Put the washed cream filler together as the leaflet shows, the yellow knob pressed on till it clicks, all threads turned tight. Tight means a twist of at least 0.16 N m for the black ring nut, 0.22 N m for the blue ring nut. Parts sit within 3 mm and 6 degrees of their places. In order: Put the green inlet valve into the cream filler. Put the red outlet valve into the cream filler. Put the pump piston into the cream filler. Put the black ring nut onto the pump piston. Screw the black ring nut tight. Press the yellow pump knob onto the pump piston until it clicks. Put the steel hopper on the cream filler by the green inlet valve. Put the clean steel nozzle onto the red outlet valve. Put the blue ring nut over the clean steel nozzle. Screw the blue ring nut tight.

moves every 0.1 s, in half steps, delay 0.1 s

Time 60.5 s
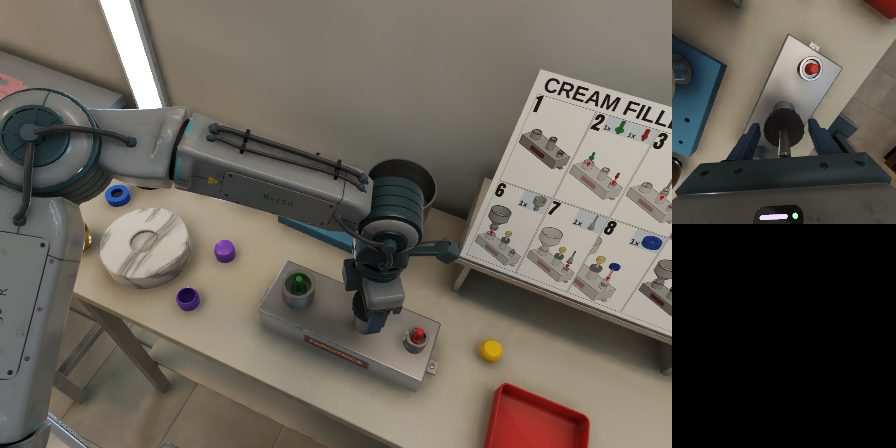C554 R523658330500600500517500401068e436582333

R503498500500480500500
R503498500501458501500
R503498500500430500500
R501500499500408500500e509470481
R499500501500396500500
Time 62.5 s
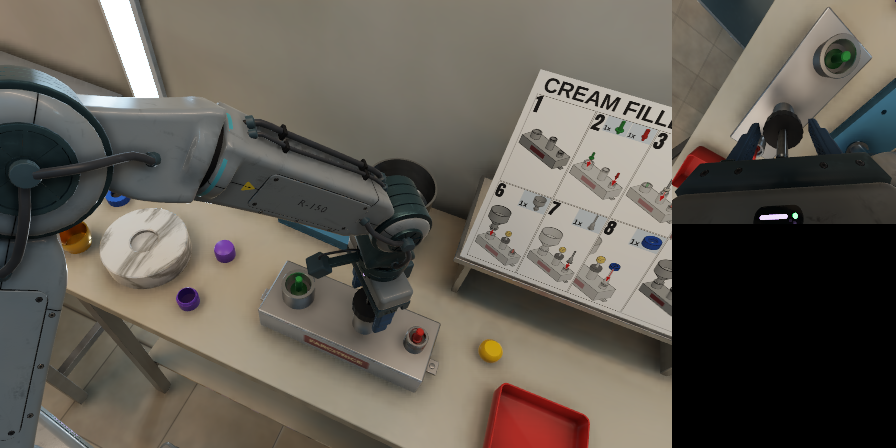C554 R523658330500600499438500578068e452554305

R500500500501388501500e520486472
R500500500501388501500
R500498500500388500500
R500500500501388499500
R500500500501388499500
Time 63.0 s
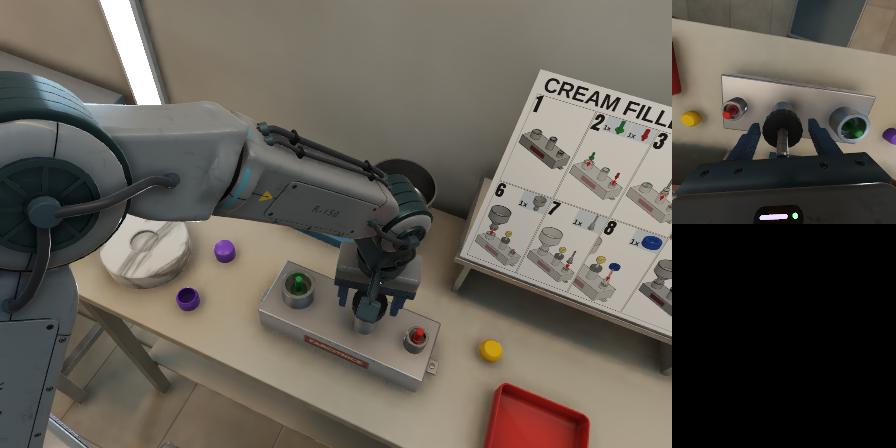C554 R524658330500600500400500497068e458550297

R499500499500388500500e517494478
R500498500500390500500
R500498500501398501500
R500500500501412501500
R500500500500432500500
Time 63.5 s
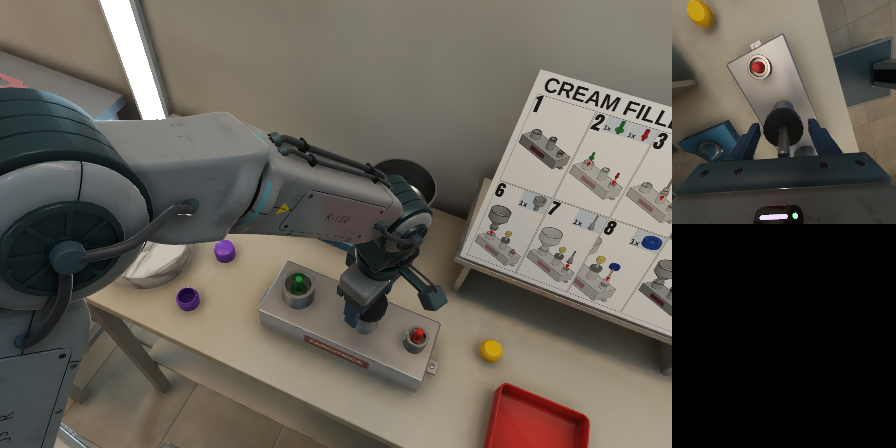C554 R524658330500600500449500414068e463549291

R499500501500456500500
R500500500500476500460
R501500499500490500460
R500500500500498500460
R499500501500500500490
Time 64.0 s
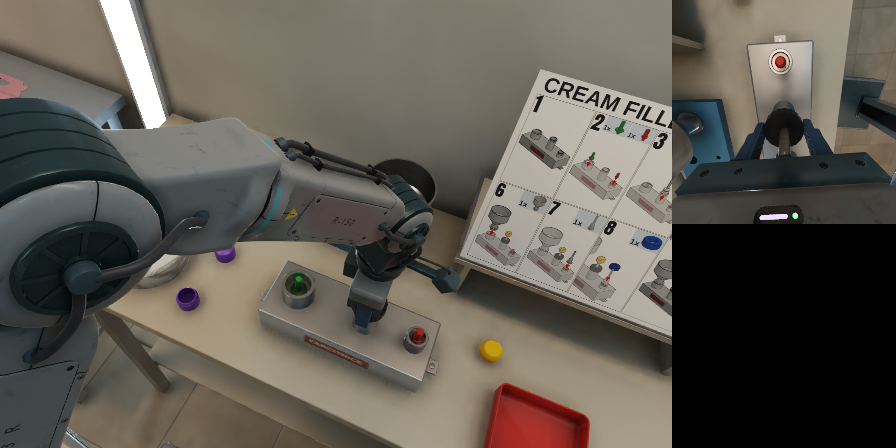C554 R524658329500600500463500407053e464549289

R499500501500506500490
R499500501500520500490
R500500500500542500500
R499500501500570500500
R499500501500594500500e479504524
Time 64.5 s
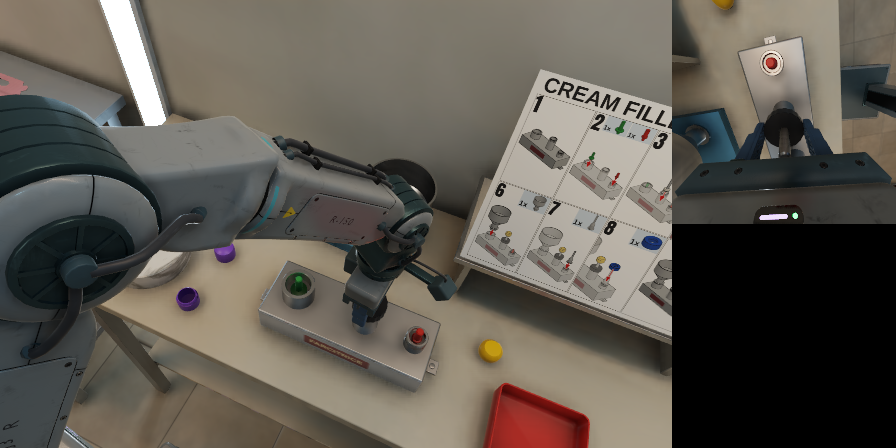C554 R524658330500600500438500422053e463549291

R497500500500608500500
R497500500500612500500
R497500500500614500500
R497500500499614501500
R496500499499614501500e476512532
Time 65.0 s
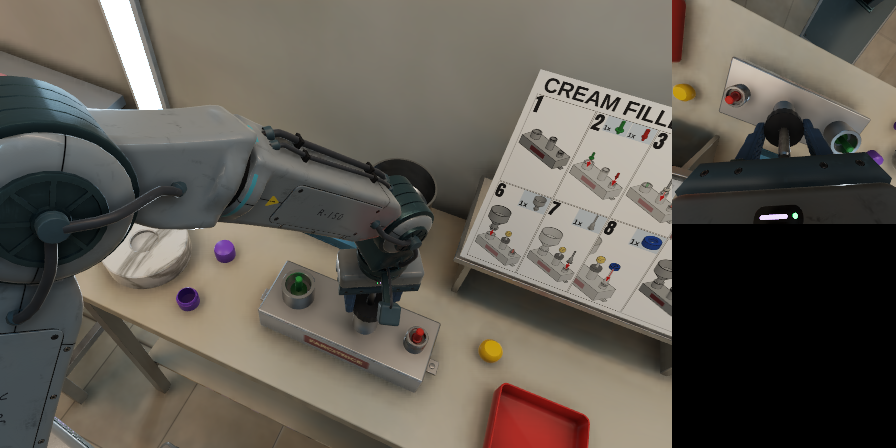C554 R524658330500600500401500511053e458551298

R496500499499614501500
R496500499499614501500
R496500499499612501500
R494500500499612501500e475518534
R494500500499614501500
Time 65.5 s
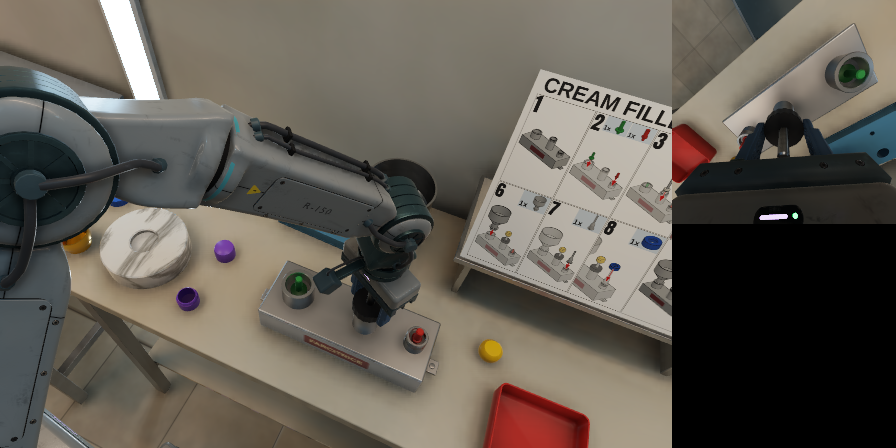C554 R524658330500600500458500591053e452554306

R494500500499614501500
R494500500499614501500
R494500500499614501500e475526537
R493500502500614503500
R495500503500614503500
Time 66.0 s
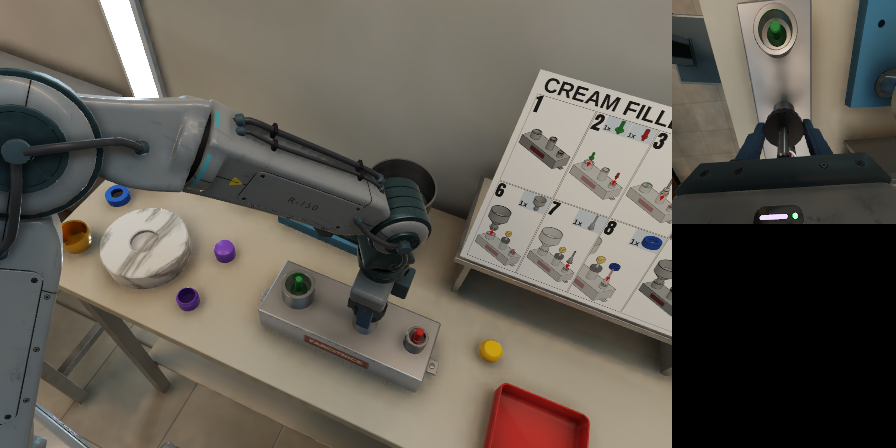C554 R524658329500600500566500575053e446560314

R495500503500614503500e478534537
R496500504500614503500
R496500504499614501500
R497500503500612503500
R499500504501610501500e483538533
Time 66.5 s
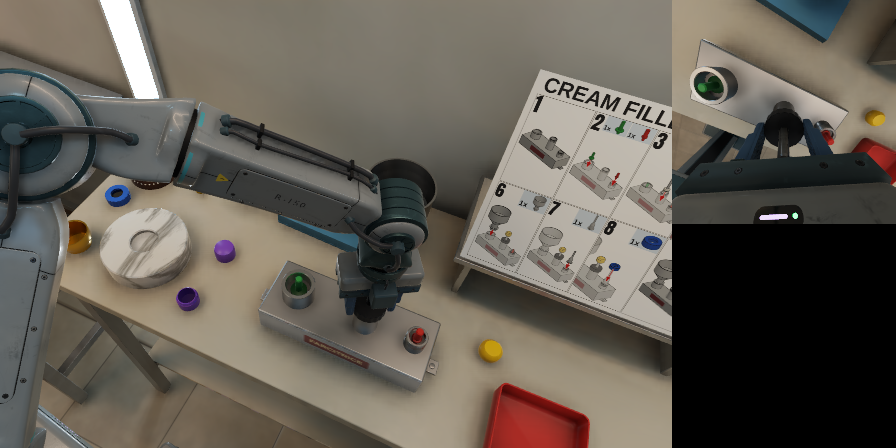C554 R524658329500600500600500492053e441569323

R499500504501604501500
R500500503501590501500
R500500503501572501500
R500500503500560500500
R502500504500554500500
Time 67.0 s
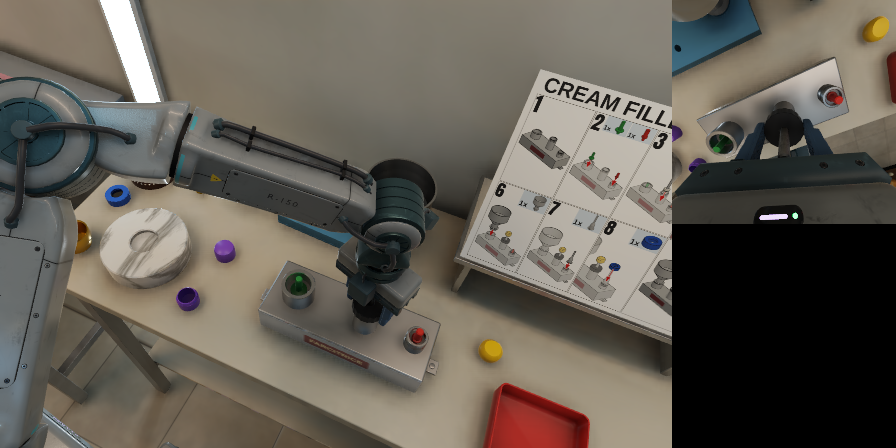C554 R523658329500600500567500426053e438576329

R502500504501548501500e496520513
R503500503501536501500
R503500503500524500500
hold
R501500501
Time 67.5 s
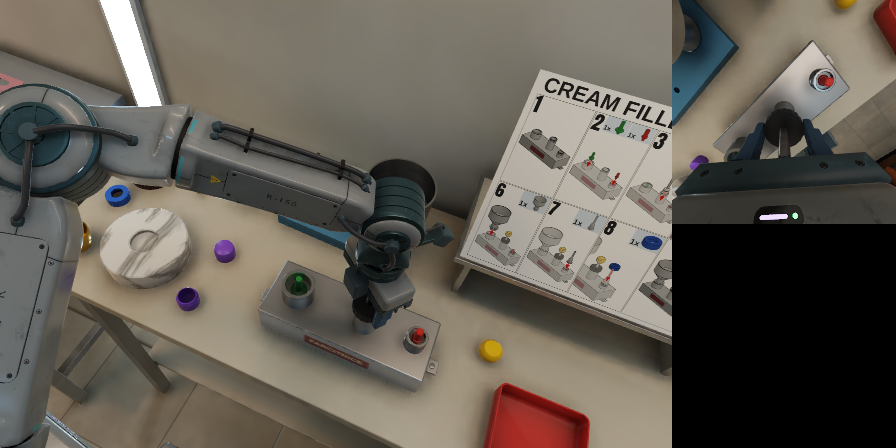C554 R523658329500600500545500411053e437579331

hold
hold
R501500501501502499515
hold
hold
hold
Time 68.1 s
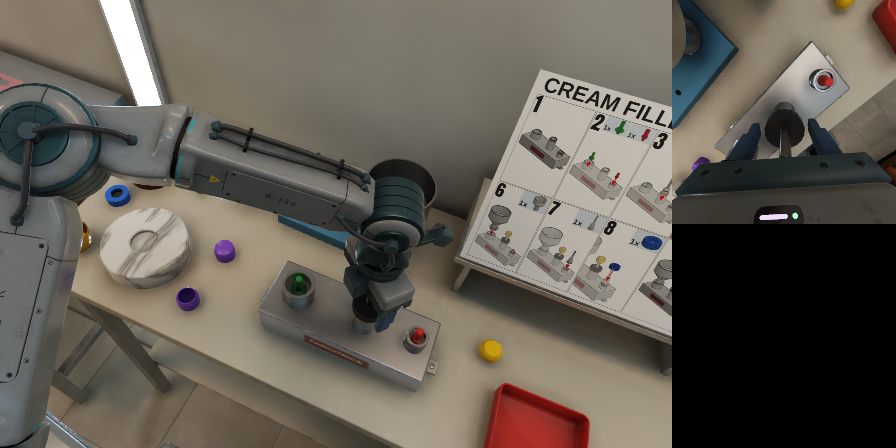C554 R523658330501600500544500410068e437579331

R501494499
R500482500
R500462500
R500442500
R503434500501500501500
R506438500504496501500
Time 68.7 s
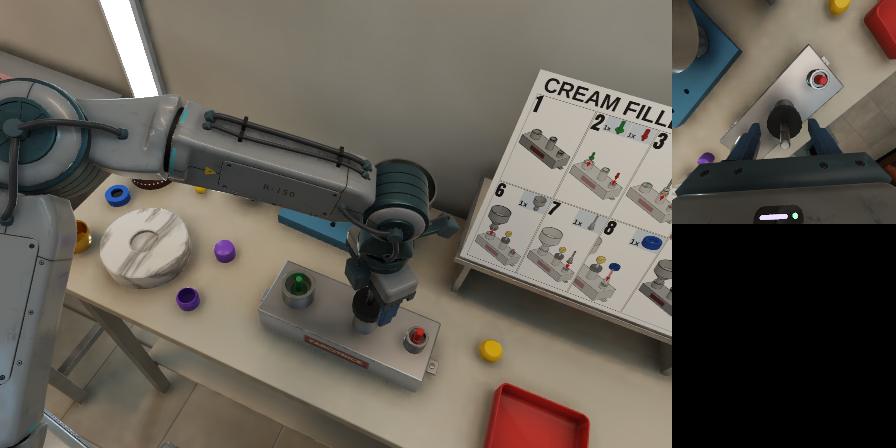C554 R524647330500600500544500410068e436574328

R521446497510490501500e519474479
R544456493518484500500
R569476489525478499500
R586502485534472495500
R590526481539470489500
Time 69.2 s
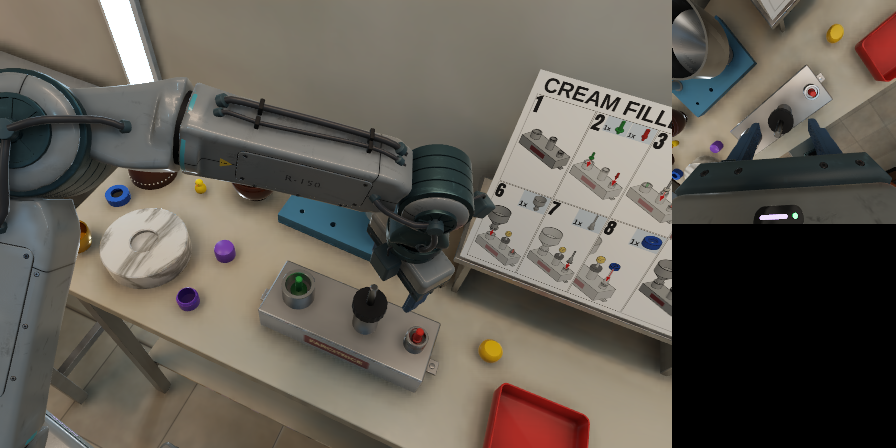C554 R537639327500598519558515420068e449567320

R589544478541472481500e590496463
R585556480540476474500e583508467
R582566480538480467500e578514470
R578570482533484463500e574522475
R577572480529490459500e570532482
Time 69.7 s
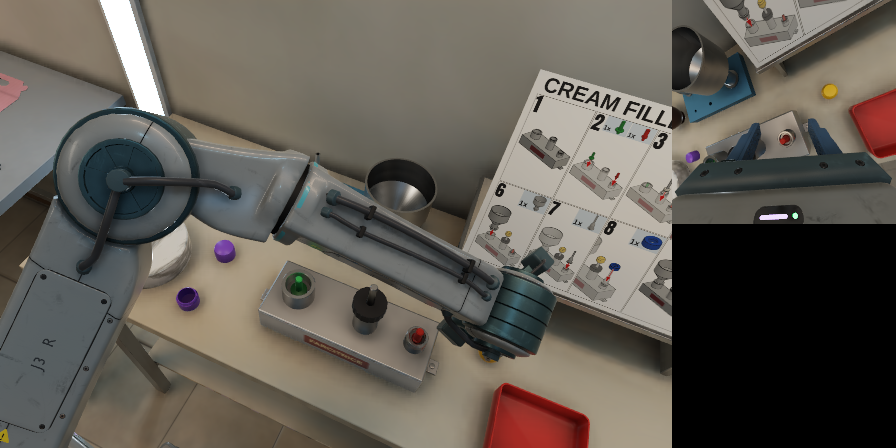C554 R559654322515584552579522442068e471569311

R574576483523496459500e566544489
R571576486518500462500e562556497
R563572492512502468500e551560503
R551562500507504474500
R536548505505504480500
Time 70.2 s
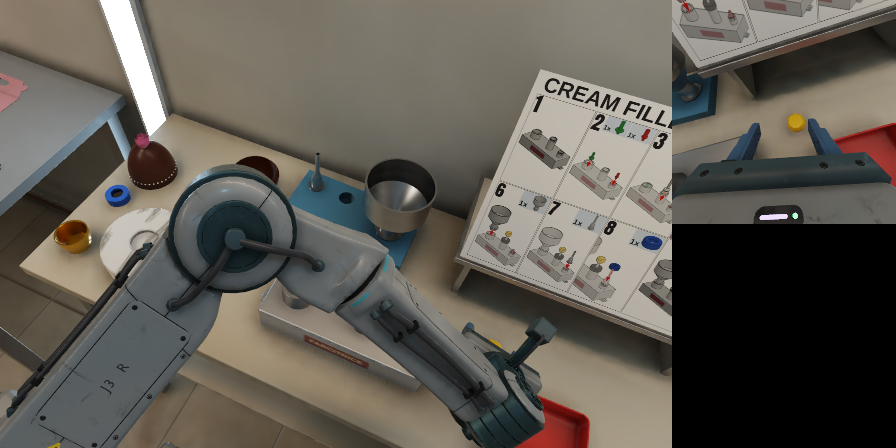C554 R575670319536569563584506446068e486582310

R520534507502504489500
R510520507
R503508503500502497500
hold
hold
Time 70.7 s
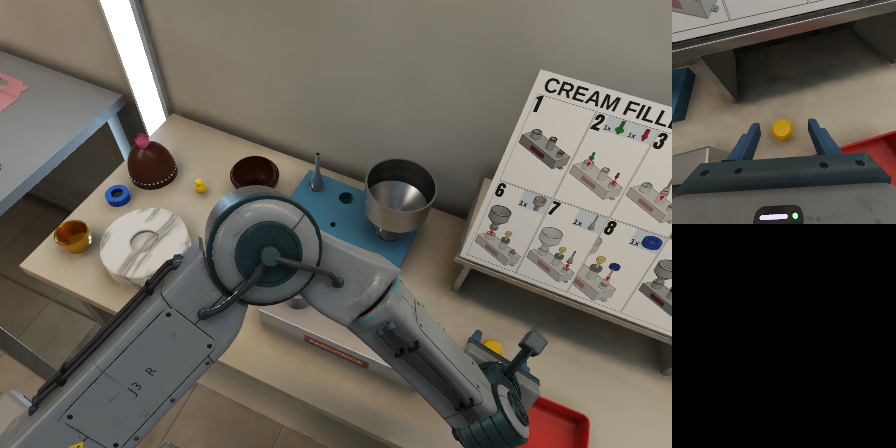C554 R579676320543565563583500444068e487586311

hold
R496510502
R493520505
R499534513
R508538521e511536512
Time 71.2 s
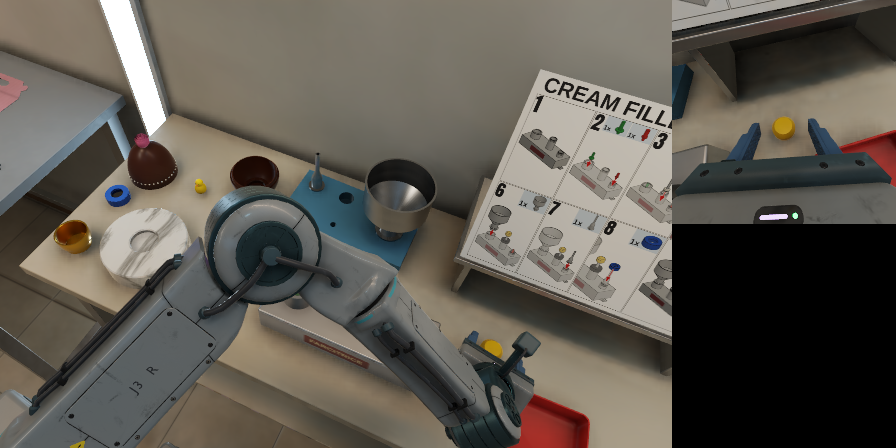C554 R579680322543565563583500444068e488589312

R511534518
R508522512
R503510505500500500500
hold
hold
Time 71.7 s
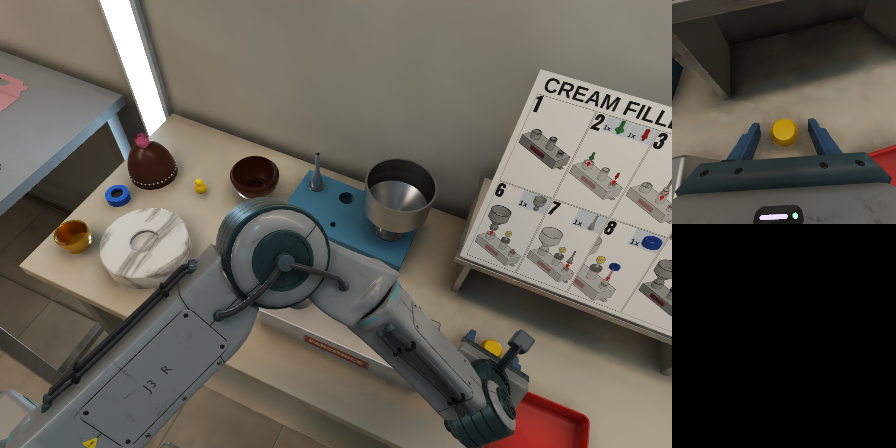C554 R580685325543565563583500444068e490594313

hold
R500500500500500500460
R500500500500500500460
R500500500500500500460
R500500500500500500490
R500500500500500500490
R500500500500500500490
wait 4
R499484499
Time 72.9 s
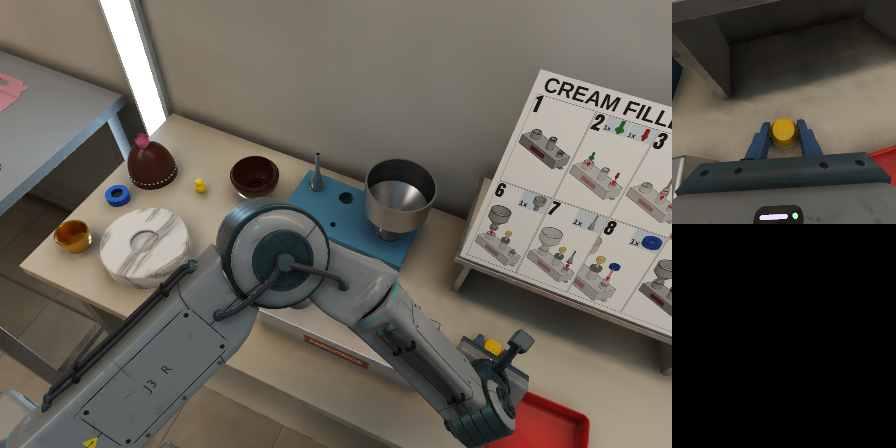C554 R580685325543565563583500444037e490594313

R496466499
R483438498
R469416496500502500500e456434498
R454404494e440420498
R446404494499504501500e433416491
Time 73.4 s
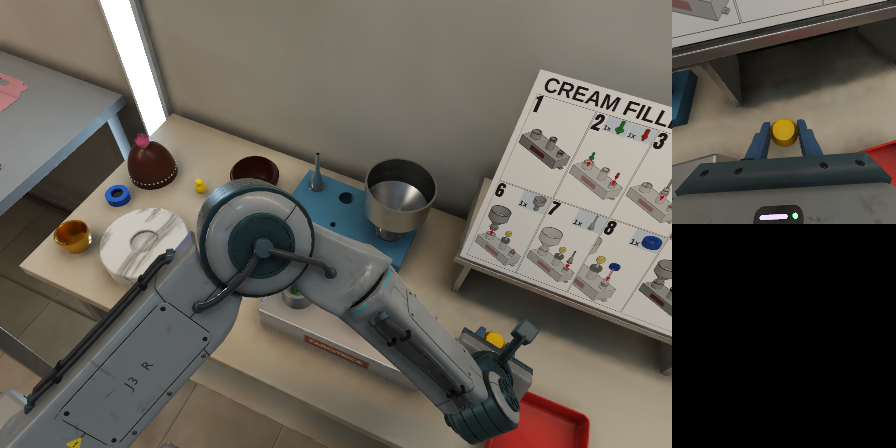C554 R576671324543565562582500443037e481580312

R442404493e425414484
R436406491500504500500e421416477
R430410491e416416468
R426416493500502500500e413418459
R419424492499502501500e408420450
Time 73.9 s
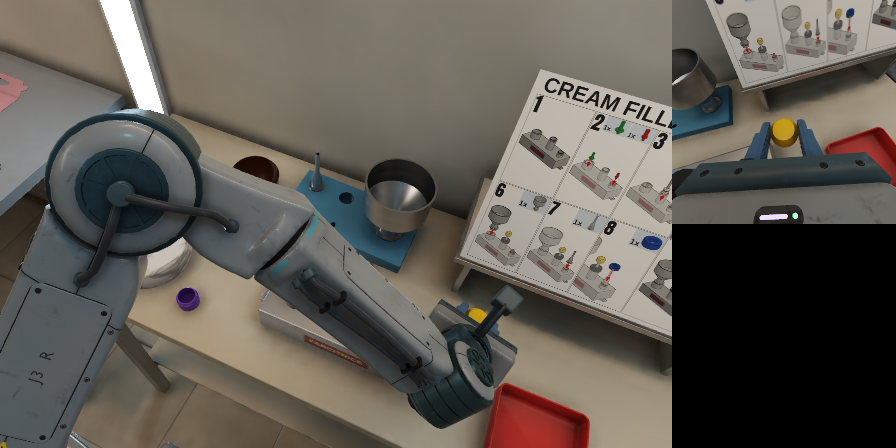C554 R559647322545565561580500441037e459557306

R413434492499504501500e406424440
R415458490e419438441
R424480491e436456448
R447496496
R467504498
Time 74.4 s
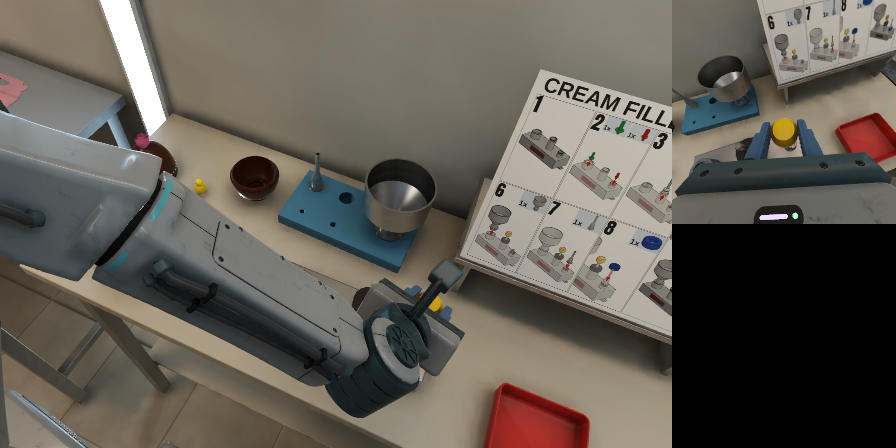C554 R537635320546565560579500439037e440543293

R486506498
hold
hold
hold
hold
R489500512
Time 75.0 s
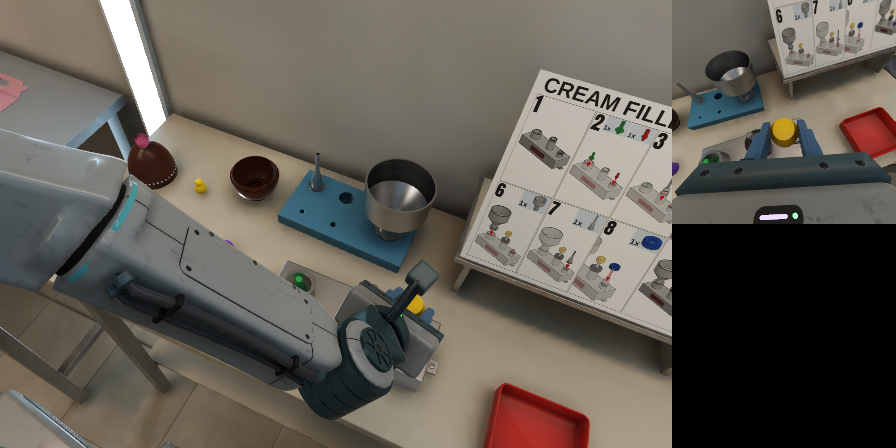C554 R535636320546566560579500439037e439542292

R477500522
R464500535501502499500
R458500541
R462504539
R470508530
